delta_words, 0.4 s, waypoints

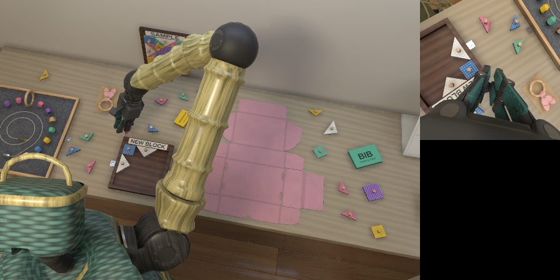R -277 1354 774, -33 93 -17, -48 -1 88, 10. Base. Camera 2251, 3 88 47, 100 -3 0

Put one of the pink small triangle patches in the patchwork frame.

R right 14 down 22 near 94 tipnear 1 ccw 19 close 4 B500500500
